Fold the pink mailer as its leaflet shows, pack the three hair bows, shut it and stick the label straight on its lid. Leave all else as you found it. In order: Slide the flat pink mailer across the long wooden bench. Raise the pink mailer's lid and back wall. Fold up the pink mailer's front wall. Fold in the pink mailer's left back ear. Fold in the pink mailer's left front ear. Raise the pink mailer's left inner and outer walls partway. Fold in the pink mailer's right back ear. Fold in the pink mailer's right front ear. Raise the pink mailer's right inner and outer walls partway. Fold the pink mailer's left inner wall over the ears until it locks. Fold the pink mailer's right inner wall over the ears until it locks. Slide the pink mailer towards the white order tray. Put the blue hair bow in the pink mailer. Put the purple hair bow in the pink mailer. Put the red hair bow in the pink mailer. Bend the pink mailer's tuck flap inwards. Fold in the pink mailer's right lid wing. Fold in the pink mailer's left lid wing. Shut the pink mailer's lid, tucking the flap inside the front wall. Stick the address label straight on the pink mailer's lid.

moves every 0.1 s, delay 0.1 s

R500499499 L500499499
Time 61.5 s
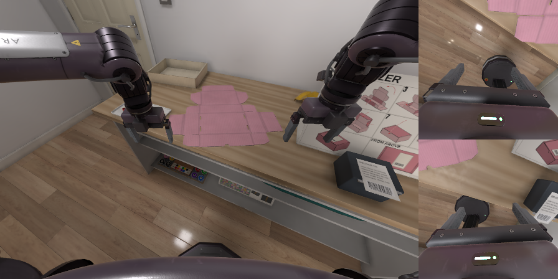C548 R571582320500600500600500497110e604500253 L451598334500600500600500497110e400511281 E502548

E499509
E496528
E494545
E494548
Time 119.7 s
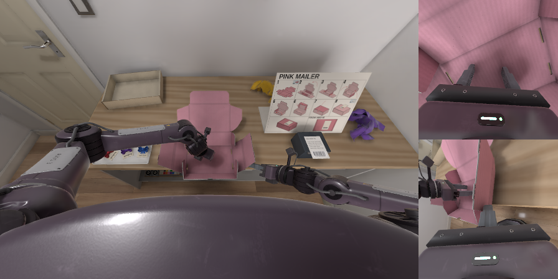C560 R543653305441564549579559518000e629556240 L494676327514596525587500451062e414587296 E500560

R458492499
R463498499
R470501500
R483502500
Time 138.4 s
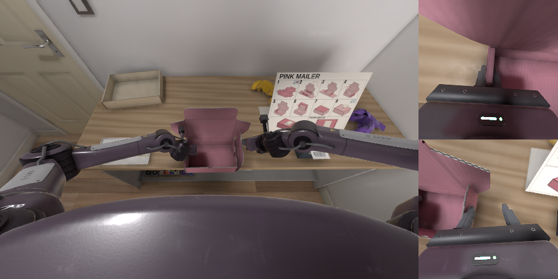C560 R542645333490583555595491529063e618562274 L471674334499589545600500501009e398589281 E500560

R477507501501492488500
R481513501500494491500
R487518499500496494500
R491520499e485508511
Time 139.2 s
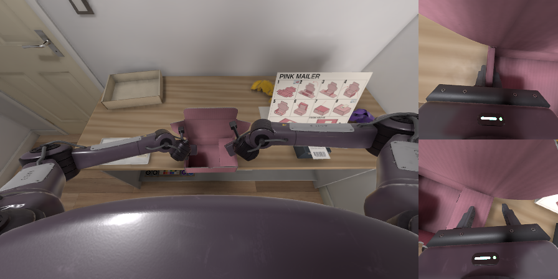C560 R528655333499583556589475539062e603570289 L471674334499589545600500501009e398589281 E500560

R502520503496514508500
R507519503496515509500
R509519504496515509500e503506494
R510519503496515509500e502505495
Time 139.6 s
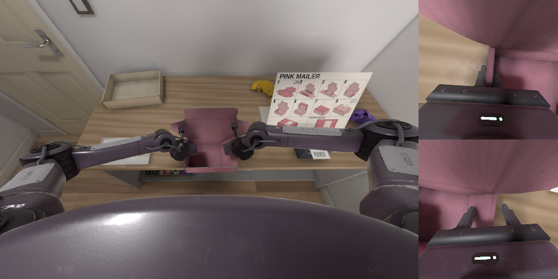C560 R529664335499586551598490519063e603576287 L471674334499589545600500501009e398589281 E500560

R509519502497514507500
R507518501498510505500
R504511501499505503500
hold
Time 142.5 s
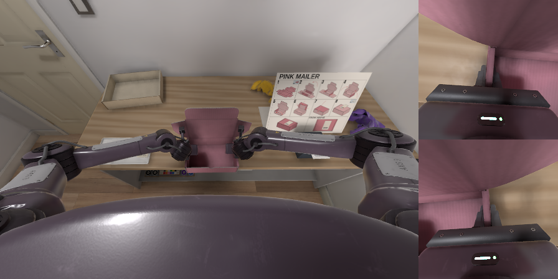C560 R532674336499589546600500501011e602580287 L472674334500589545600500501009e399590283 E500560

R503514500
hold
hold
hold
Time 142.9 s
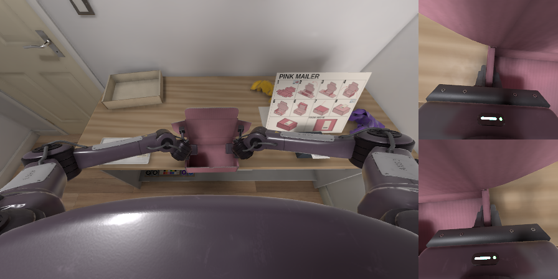C560 R531674336499589546600500501010e602580287 L472674334500589545600500501009e399590283 E500560

hold
hold
R503507500501499499490 L498502503
R502501500 L498499504
R496499503e496498505 L493497507
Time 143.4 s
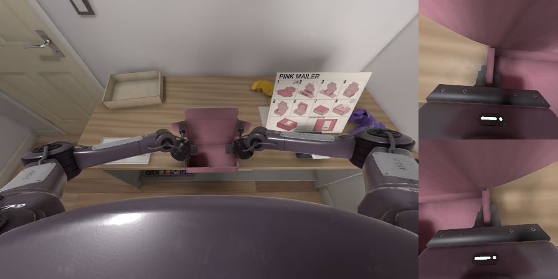C560 R532674336499589546600500501010e602580286 L472674334500589545600500501009e399590282 E500560

R488498505501500500500e489500509 L485497509
R480498505 L478497510502500500500
R475499505 L473498511
R473499506 L471498511501500500500
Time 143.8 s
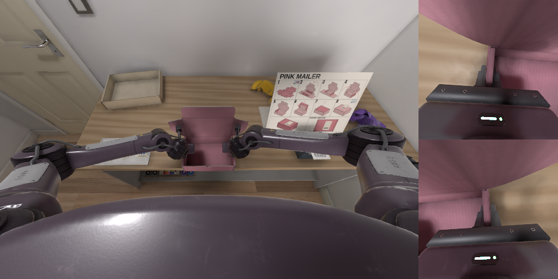C560 R525673338500588547600500500010e595582289 L466674337500589546600500500009e393585279 E500560

R474499507 L472498511
R478500506500499500500 L476499510501500501500
R484501504e482503508 L481499508
R492500501 L489499505
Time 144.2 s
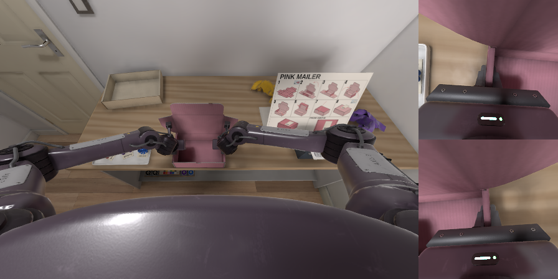C560 R515673341501588547600500499010e587586292 L456674341501589546600500499009e389582276 E500560

R498500499500499499500
hold
hold
L499499501501499500500 B501501500
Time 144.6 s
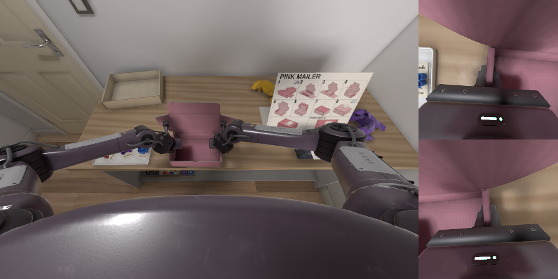C560 R513673342501588547600500498010e585586293 L454674342501589546600500498009e389581276 E500560

B507505501
B518511503
B528517505
B531520506
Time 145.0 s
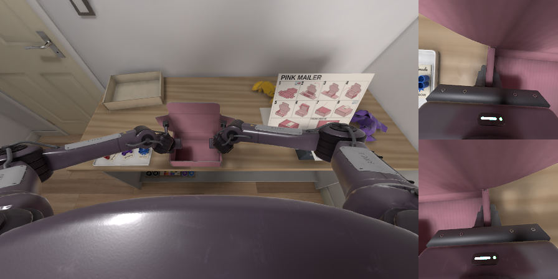C560 R513673343501588548600500498010e584586295 L453673343501588547600500498009e387582278 E500560

B528518505
B518511503
hold
L503496495
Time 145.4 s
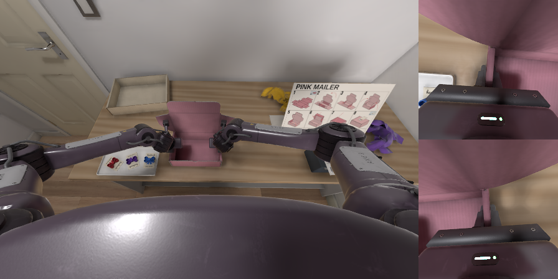C561 R514674340501589545600499499010e588585290 L455674340501590545600500498009e391581273 E500560

hold
hold
hold
hold
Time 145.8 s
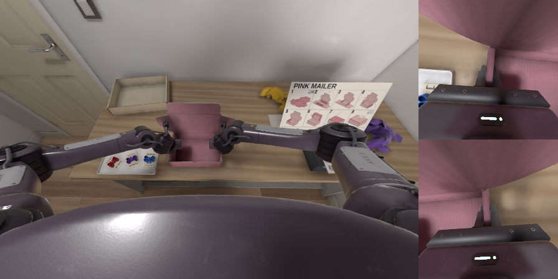C560 R513673342501588548600500499010e585586294 L454673342501588547600500499009e387582277 E500560

hold
R502500497500499500500
hold
hold
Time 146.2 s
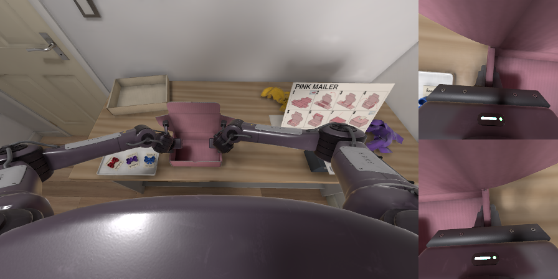C560 R514673342501588547600500499010e586586293 L454674341501589546600500499009e389581276 E500560

R501501499500500500500 L501501499500500500500
R500503500 L500503500
hold
hold
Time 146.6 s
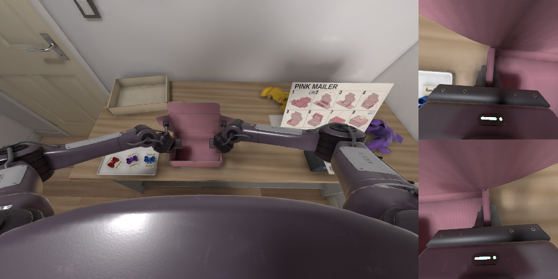C560 R513674342501589545600500498010e585586293 L454674342501590544600500498009e389582277 E500560

R501501500
hold
R500499499500500500500
hold
hold
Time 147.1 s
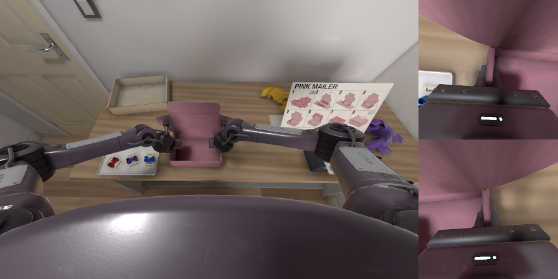C560 R513674342501589545600500498010e585586293 L454674341501590544600500498009e389582276 E500560

hold
R501499500500500500540 L501501500502500500540
R501499500500500500540 L501501500502500500540
R501499500500500500540 L501501500502500500540
R501499500500500500540 L501501500502500500540
R500500499500500500532 L501501500502500500540
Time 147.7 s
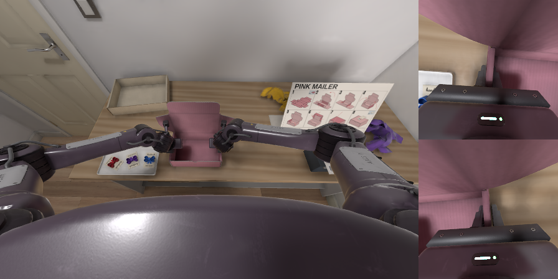C560 R513674342501589545600500498024e585586293 L454674342501590544600500498009e389582277 E500560

L501501500502500500537
hold
hold
hold
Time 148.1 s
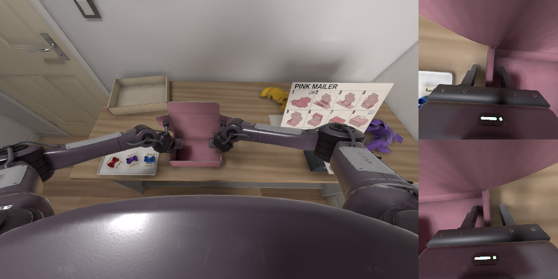C560 R513674342501589545600500498055e585586293 L454674342501589545600500498049e389582276 E500560

hold
hold
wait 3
R501500499501500500500
R501494499502499500500 L500496498
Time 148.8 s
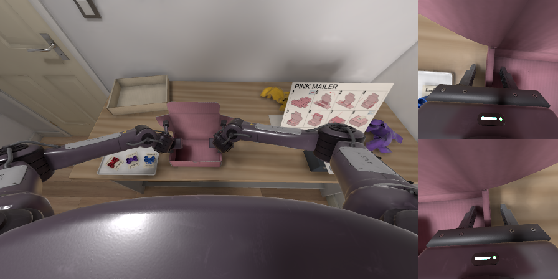C560 R513674342500589545600500498056e585586293 L454674342501589546600500498054e389582276 E500560

R501486497502498500500 L500487497501501500500
R501473491501495500500 L501473492501505500500
R501462482500492500500e515487500 L501463484500509500500
R502456477500490501500e518483499 L500459480500511500500
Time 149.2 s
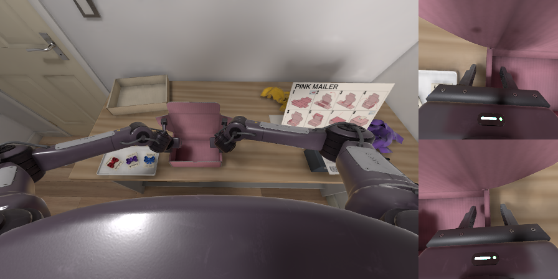C560 R513665339498589546600500504056e588584292 L454666339504589546600500493054e386579274 E500560

R505454477499490502500e520482497 L498460479500513501500
R513463483495495506500 L494469484500515501500
R521475491491502510500 L490482490499516501500
R525484497490507512500 L487493494499517502500
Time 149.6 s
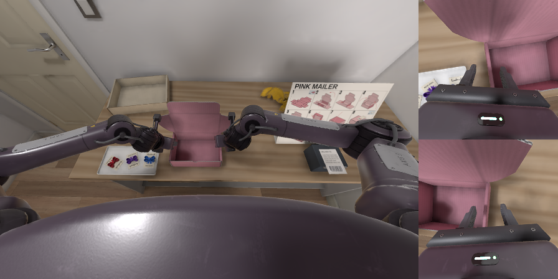C560 R517648331487590542599508514056e598577290 L452651332512589544596500472054e378570268 E500560

R525489499490509512500 L486498496499518502500
R524490499489509512500 L484500496499518501500
R524489499489508513500 L483501496499517501500
R524490498490508512500 L483502495499517502500
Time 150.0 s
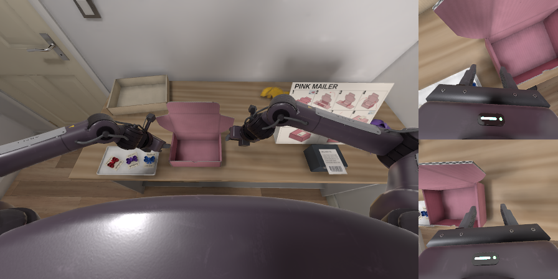C560 R529642330472592528595530497056e614570276 L444650330522590537583502445054e373563259 E500560

R524490499490509512500 L484503495499517502500
R524489500489509512500 L484504495499517501500
R524489499490508512500 L484504494499517501500
R523490499491508512500 L486505493499518502500
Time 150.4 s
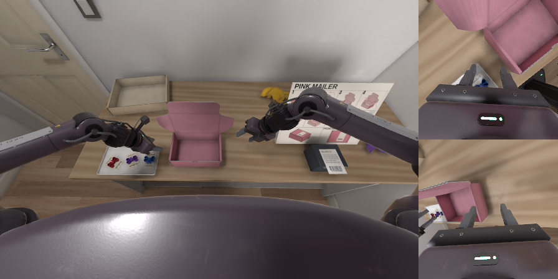C560 R538638331460590519588543481056e620567269 L437652328528591530568503427054e371561256 E500560

R521490499491507511500 L486506492499518502500
R513493499494505507500 L486507492499517502500
L487508492499517502500
L488510491499517501500
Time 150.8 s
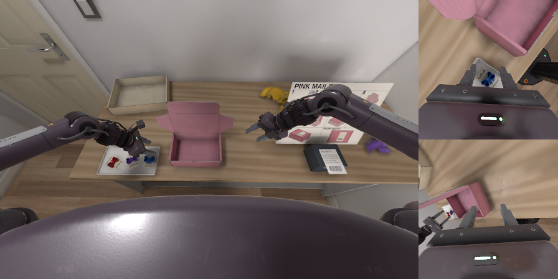C560 R546635331450586514579552468056e624563262 L430655325533593519543503410054e370560255 E500560

L488511490499517501500
R500500499 L488511489499518502500
L489510489500518502500
L489510490499517502500e502499507
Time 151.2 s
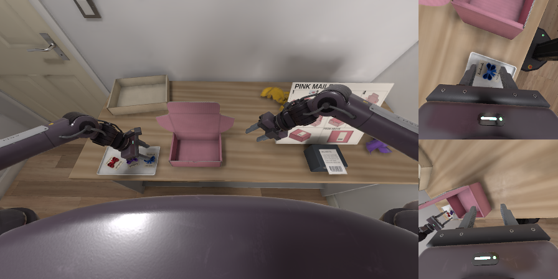C560 R546635330450586514580551468056e624563261 L425660321535593508516503401054e371561255 E500560

L489510490499515502500
L493506494500510501500
L498502497500504500500
hold
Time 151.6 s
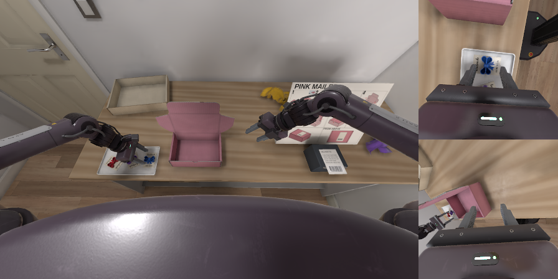C560 R546635330450586514580551468056e624563261 L422663318534594502501502400054e372560257 E500560

L500499499
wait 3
R501499498
L500499498
hold
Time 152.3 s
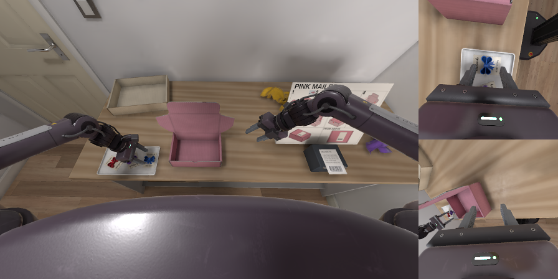C560 R546635330450586514580551468056e624563261 L422663318534594502501502400054e372560257 E500560

hold
hold
L507510502499501497500
L512520505498501494500
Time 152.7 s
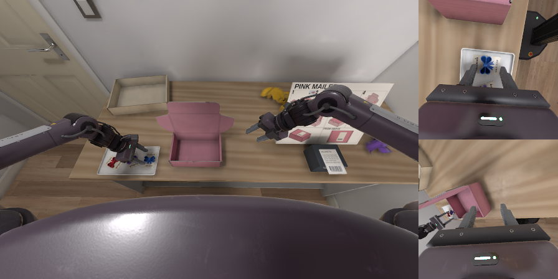C560 R546635330450586514580551468056e624563261 L422664318535594502501502400054e372562259 E500560

R500500499 L509523504498501495500
L504520501
L501512499
hold
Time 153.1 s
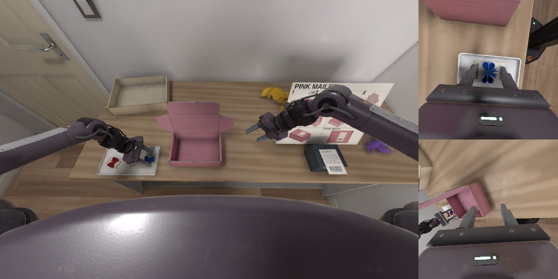C560 R546635330450586514580551468056e624563261 L425673320540592499499499400054e375566262 E500560

L500499498
hold
L500499499500500500497
hold
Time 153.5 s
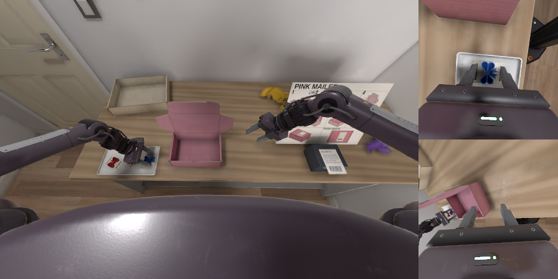C560 R546635330450586514580551468056e624563261 L425674320540592499500499400054e375566263 E500560

hold
hold
hold
L501499499501500500497
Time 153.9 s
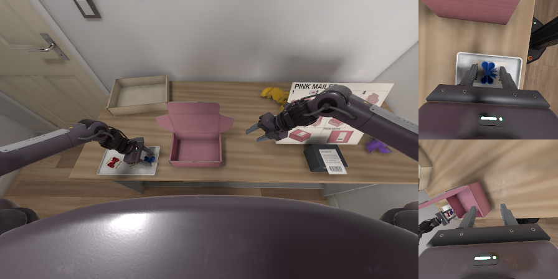C560 R546635330450586514580551468056e624563261 L425674319540592499500499400051e375566263 E500560

hold
L500500499500500500497
hold
L500499499500500500497
